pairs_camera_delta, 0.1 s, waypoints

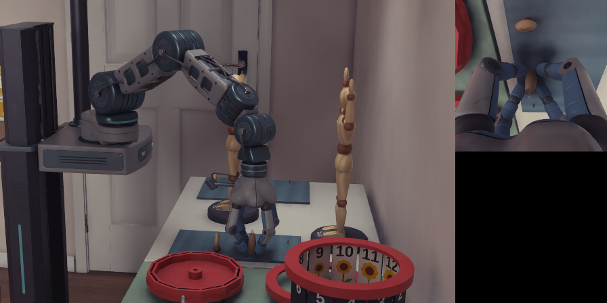R 56 209 1563, -1 98 19, 82 -10 56, 31, tips 0 -25 157, 25 0 158, 0 25 157, -25 0 158. Base. Camera 631, 1 -97 -25

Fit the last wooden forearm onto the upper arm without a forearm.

position x=+0 y=+0 z=+0 rotation rx=+0.2 ry=+0.1 rz=-0.2 grip=-1 thumb thumb_x=+0 thumb_y=+2 thumb_z=+0 index index_x=-3 index_y=+0 index_z=+0 middle middle_x=+0 middle_y=-2 middle_z=+0 ring ring_x=+3 ring_y=+0 ring_z=+0 | base forward=+0 left=+0 turn_left=+0.0
